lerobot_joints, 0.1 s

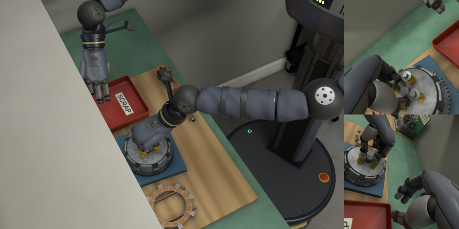R joints 23 60 -22 83 92 -58 -46, 545 -407 158, 7 7 -99, 74 66 10, 20, tips 15 29 125, 24 64 126, 6 64 126, -10 40 66, -21 39 59. L joints 62 -17 -86 45 41 -47 45, 566 -238 94, -4 -8 -100, -86 51 0, 7, tips 15 -31 124, 15 -61 125, 7 -45 63, -10 -43 56, -22 -41 51. Torso joints 858. Base. Camera 999 203 1117, -44 -36 -82, -63 78 0
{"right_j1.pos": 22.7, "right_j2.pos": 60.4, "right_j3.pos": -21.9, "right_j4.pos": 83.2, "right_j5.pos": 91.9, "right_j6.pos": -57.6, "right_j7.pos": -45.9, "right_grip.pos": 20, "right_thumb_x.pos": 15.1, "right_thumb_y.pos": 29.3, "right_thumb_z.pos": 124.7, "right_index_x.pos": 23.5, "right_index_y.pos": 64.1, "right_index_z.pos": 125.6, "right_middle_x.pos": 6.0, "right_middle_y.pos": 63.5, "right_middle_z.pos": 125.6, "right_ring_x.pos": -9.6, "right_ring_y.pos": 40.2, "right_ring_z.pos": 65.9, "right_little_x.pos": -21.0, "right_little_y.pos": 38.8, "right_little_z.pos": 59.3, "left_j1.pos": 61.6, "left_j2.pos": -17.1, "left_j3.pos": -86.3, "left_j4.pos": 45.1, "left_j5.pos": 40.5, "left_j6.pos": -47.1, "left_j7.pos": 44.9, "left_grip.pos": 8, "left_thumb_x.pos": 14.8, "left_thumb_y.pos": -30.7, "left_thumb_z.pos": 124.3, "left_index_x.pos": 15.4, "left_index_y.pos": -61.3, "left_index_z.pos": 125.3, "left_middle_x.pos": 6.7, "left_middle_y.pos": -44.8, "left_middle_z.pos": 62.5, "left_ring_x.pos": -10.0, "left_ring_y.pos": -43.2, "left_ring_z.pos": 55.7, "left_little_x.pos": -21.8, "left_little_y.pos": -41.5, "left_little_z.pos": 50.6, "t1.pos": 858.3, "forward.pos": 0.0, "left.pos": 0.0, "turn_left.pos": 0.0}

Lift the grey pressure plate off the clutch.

{"right_j1.pos": 22.6, "right_j2.pos": 60.4, "right_j3.pos": -21.8, "right_j4.pos": 83.3, "right_j5.pos": 91.9, "right_j6.pos": -57.5, "right_j7.pos": -45.8, "right_grip.pos": 20, "right_thumb_x.pos": 14.9, "right_thumb_y.pos": 29.8, "right_thumb_z.pos": 124.3, "right_index_x.pos": 23.5, "right_index_y.pos": 64.2, "right_index_z.pos": 125.6, "right_middle_x.pos": 6.0, "right_middle_y.pos": 63.5, "right_middle_z.pos": 125.6, "right_ring_x.pos": -9.6, "right_ring_y.pos": 40.3, "right_ring_z.pos": 65.9, "right_little_x.pos": -20.8, "right_little_y.pos": 39.2, "right_little_z.pos": 59.2, "left_j1.pos": 62.0, "left_j2.pos": -16.7, "left_j3.pos": -86.1, "left_j4.pos": 46.2, "left_j5.pos": 40.5, "left_j6.pos": -47.9, "left_j7.pos": 45.3, "left_grip.pos": 0, "left_thumb_x.pos": 15.8, "left_thumb_y.pos": -43.7, "left_thumb_z.pos": 120.3, "left_index_x.pos": 17.4, "left_index_y.pos": -48.3, "left_index_z.pos": 121.2, "left_middle_x.pos": 6.6, "left_middle_y.pos": -44.9, "left_middle_z.pos": 62.5, "left_ring_x.pos": -10.1, "left_ring_y.pos": -43.4, "left_ring_z.pos": 55.6, "left_little_x.pos": -21.4, "left_little_y.pos": -41.5, "left_little_z.pos": 50.5, "t1.pos": 858.4, "forward.pos": 0.2, "left.pos": -0.1, "turn_left.pos": 0.0}
